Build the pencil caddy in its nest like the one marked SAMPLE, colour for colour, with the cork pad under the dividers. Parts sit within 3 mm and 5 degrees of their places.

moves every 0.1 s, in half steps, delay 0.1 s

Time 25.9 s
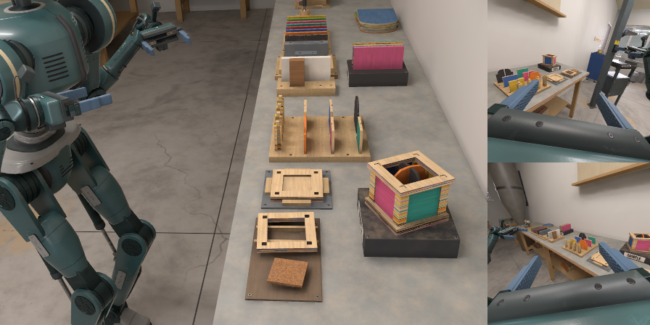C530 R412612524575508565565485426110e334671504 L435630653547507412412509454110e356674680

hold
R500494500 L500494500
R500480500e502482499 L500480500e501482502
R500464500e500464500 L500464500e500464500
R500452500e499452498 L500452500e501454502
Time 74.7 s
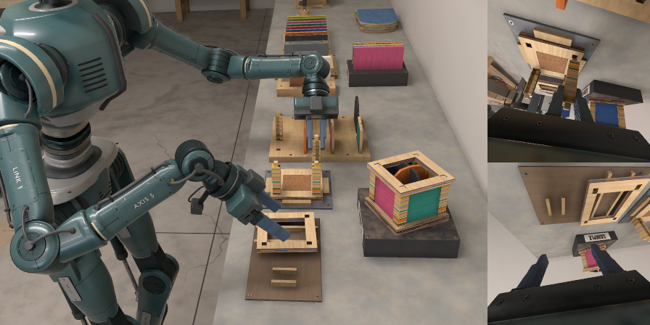C530 R507657463568572510486500599082e403643435 L532667548493573432599500489019e471636623

L501512502
L500512500
L499512498
L500512500
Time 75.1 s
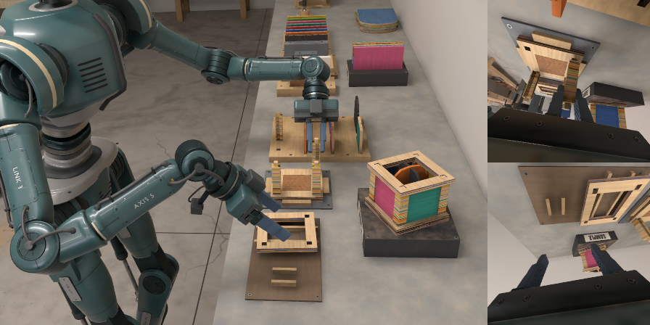C530 R507657463568572510486500599082e403643435 L532669548492573432599500488019e471637623

L500510500
L500508500
hold
hold
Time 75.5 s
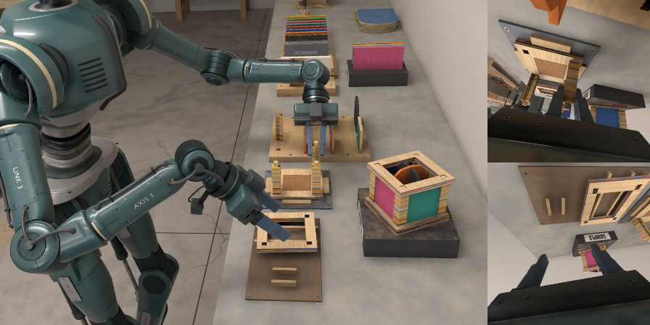C530 R507657463568572510486500599082e403643435 L532671548492573432599500488019e471637623

L501502502502500499517
hold
hold
L500500500
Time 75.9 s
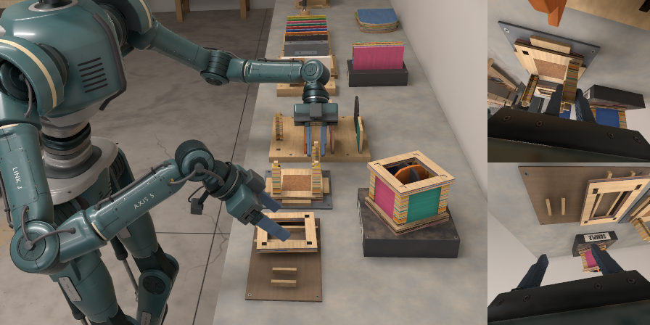C530 R507657463568572510486500599082e403643435 L532672549493573432599499488028e471637623

L499498503
L501484513
L502470527498498501500
L499456545498490501500
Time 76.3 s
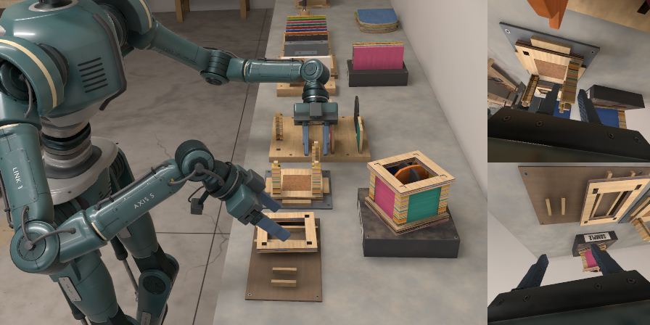C530 R507657463568572510486500599082e403643435 L532671550493573433599499488036e471637623

L495452557500482500500
L490456560500472500500
L485466556500466500500
L481478549500462500500
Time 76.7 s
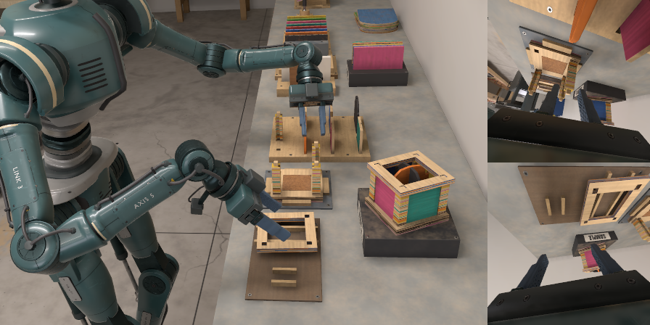C530 R507657463568572510486500599082e403643435 L531661560501573432600499501036e466635634

L482482544500462500500
L482488539499462503500
L482490539499462503500e454480556
L481494537500462500500
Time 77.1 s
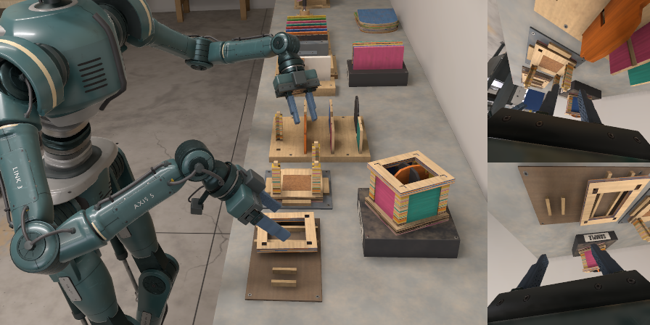C530 R507657463568572510486500599082e403643435 L527657570520573435596499528036e456634647

L480494536500462500500
L478498534500462500500
L479498531500462500500
L479498531500462500500
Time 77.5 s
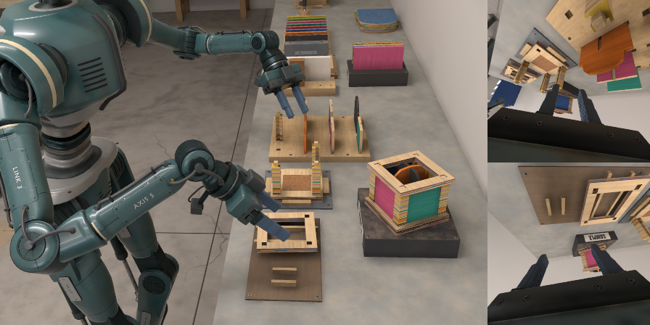C530 R507657463568572510486500599082e403643435 L523656577537573442584499554036e446629658

L479498531498462501500
L477502532499462503500
L477502532501462502500e467498515
L476504533501462502500e466506509
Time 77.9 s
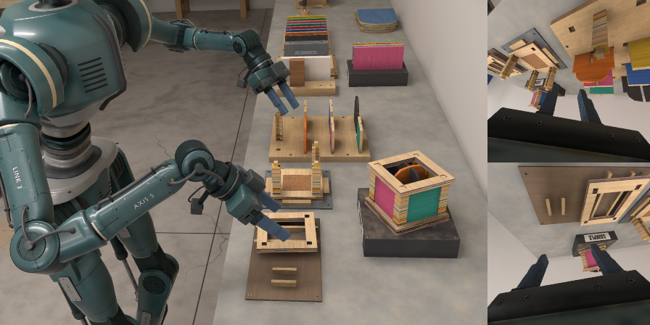C530 R507657463568572510486500599082e403643435 L519656584551573454566500575036e439625663

L476504533500462500500
L476506533500462500500
L476508533500462500500
L476510533500462500500
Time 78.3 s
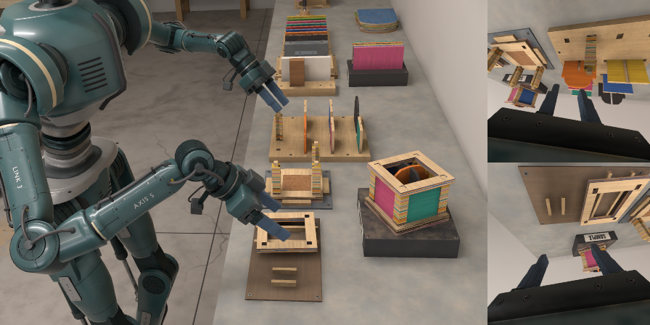C530 R507657463568572510486500599082e403643435 L514656591562572470543500590036e432627665

L476514533500462500500
L478518530501466502500
L482522525501472502500
L488528514500484500500
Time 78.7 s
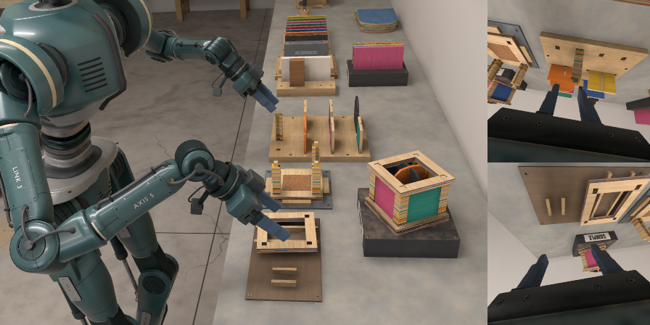C530 R507657463568572510486500599082e403643435 L509659598568572487518500598036e425633663

L494530509500492500500
L498520504
hold
hold
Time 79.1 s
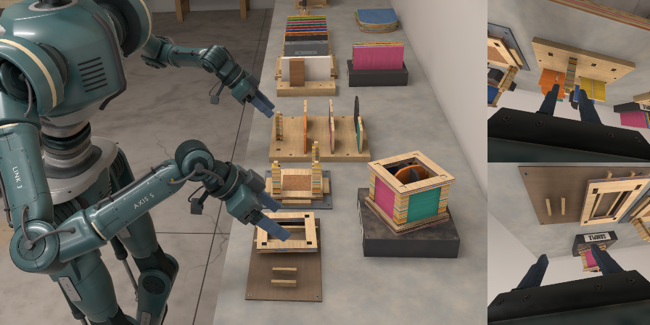C530 R507657463568572510486500599082e403643435 L507664600569572493509501600036e422636661

hold
L511512498
L520524498
L527530498
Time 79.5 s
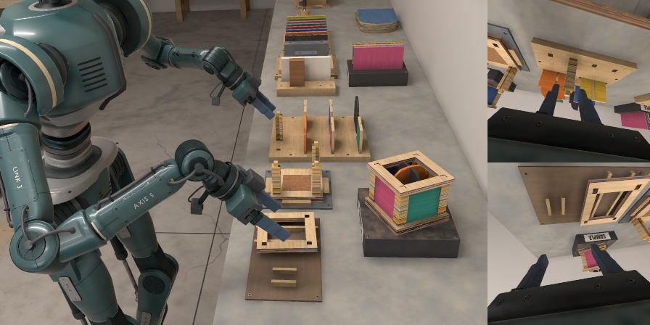C530 R507657463568572510486500599082e403643435 L509665600568573493510500600036e422637660

L527528498
L522524498
L515518498
L509510499
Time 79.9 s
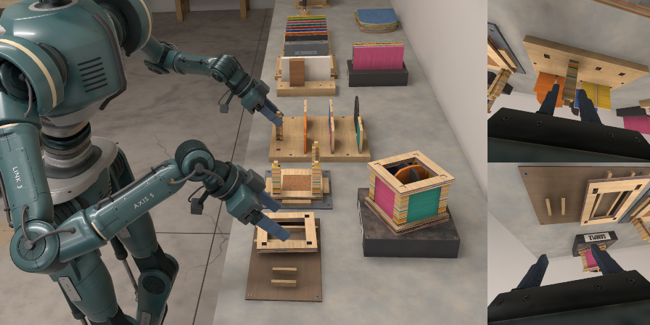C530 R507657463568572510486500599082e403643435 L514671599568573493510500600036e424640658

hold
L500500500
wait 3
L500500500500500500464
hold
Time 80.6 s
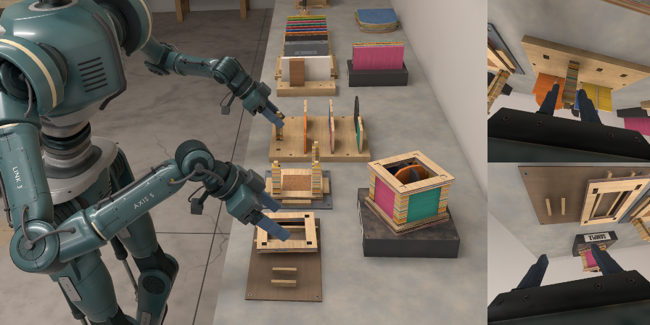C530 R507657463568572510486500599082e403643435 L514672599568573493510500600036e425641657

hold
hold
hold
hold
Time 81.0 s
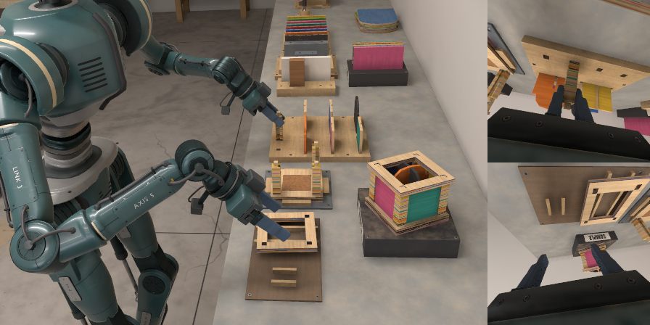C530 R507657463568572510486500599082e403643435 L514672599568573493510500600020e425641657

L500488500
L500470500
L501448490
L499432475
L498436450
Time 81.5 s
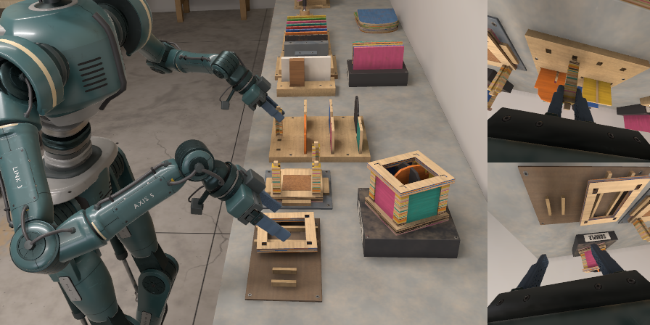C530 R507657463568572510486500599082e403643435 L514666599569572493510500600019e427639657

L495456419
L495480398
L495500391
L494512389
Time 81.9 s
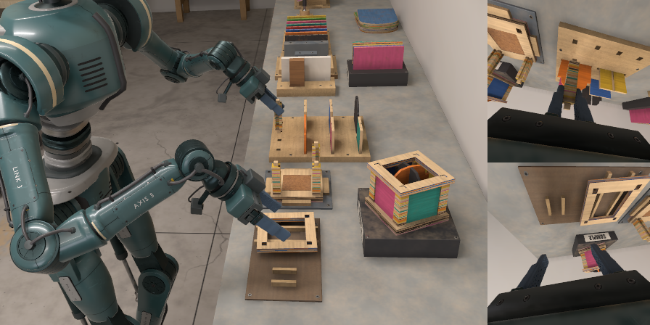C530 R507657463568572510486500599082e403643435 L513656584569572493510500600019e439646647

L492520390
L492524402
L494528420
L496530444e507514458
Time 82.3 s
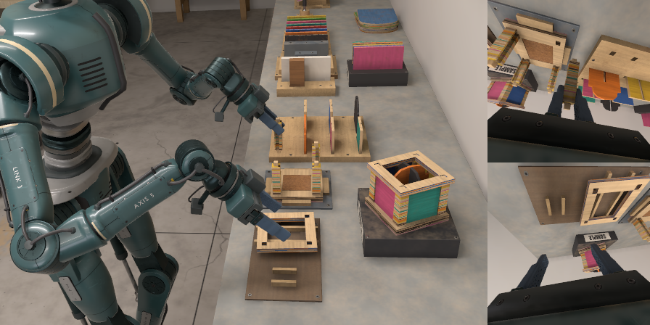C530 R507657463568572510486500599082e403643435 L512660562569572493509501600019e447655627

L498530466e500508481
L499524487
L498512497
hold
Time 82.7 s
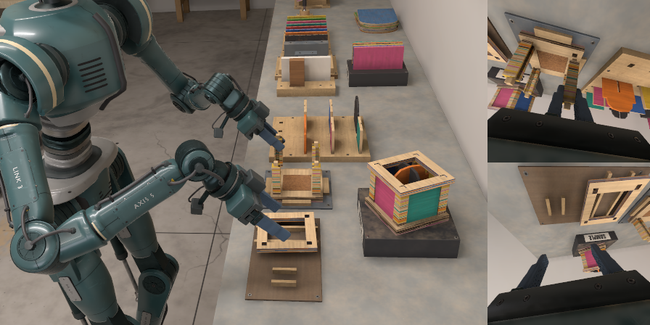C530 R507657463568572510486500599082e403643435 L512665554569572493509501600019e447657621

hold
hold
L500502500
L500504500
L500506500
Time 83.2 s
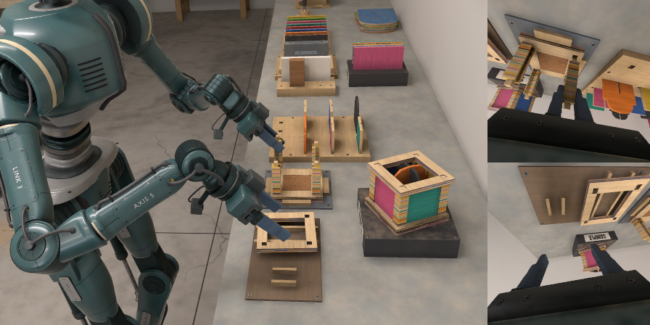C530 R507657463568572510486500599082e403643435 L511666554569572493510501600019e447657621

L500508500
L500510500
L500512500
L500512500
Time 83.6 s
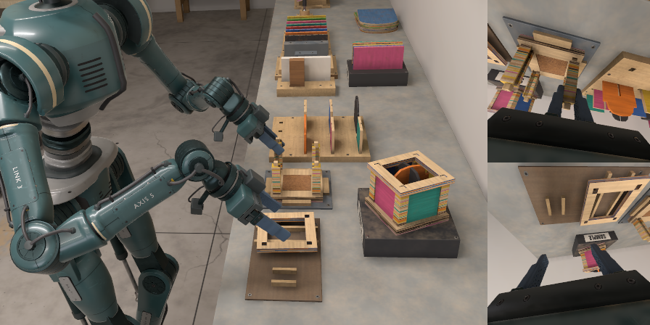C530 R507657463568572510486500599082e403643435 L511668554569572493510501600019e446657621

L500510500
L500510500
L500510500
hold
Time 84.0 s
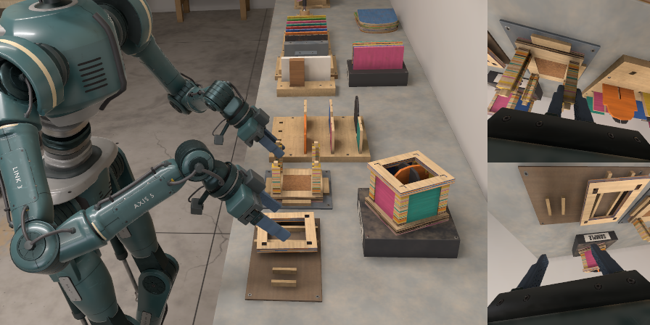C530 R507657463568572510486500599082e403643435 L511670554569572493510501600019e445658622

hold
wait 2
L500502500500500500517
hold
hold
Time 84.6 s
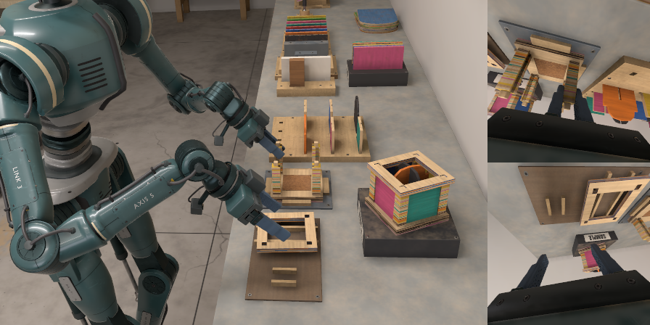C530 R507657463568572510486500599082e403643435 L511670554569572493510501600024e445658622

hold
hold
hold
L500488500
L500468500
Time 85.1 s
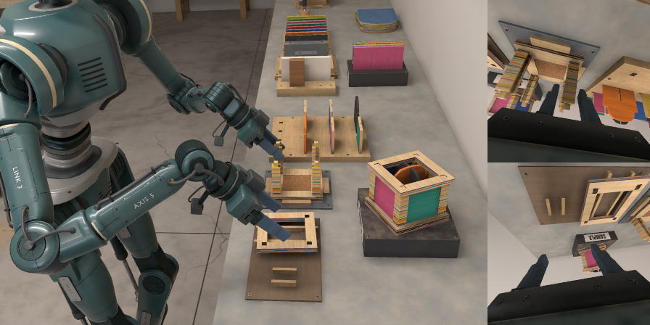C530 R507657463568572510486500599082e403643435 L511670554569572493510501600036e445658622

L503444501
L505424504500498500500
L511412514500490500500
L521410532502478499500e554478470
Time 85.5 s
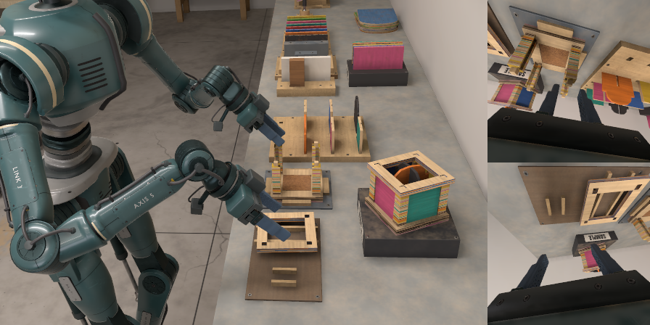C530 R507657463568572510486500599082e403643435 L512658554569572493508501600036e449657620

L532426546502468499500e548476476
L539452556500462500500
L539480561500460500500
L538498563502460499500
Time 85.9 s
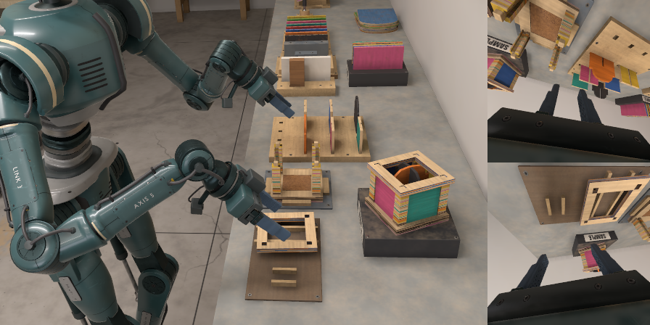C530 R507657463568572510486500599082e403643435 L519645564569572510485501599036e458652614

L538510563501460497500
L537516562501460497500
L537520562502460499500
L536522560502460499500
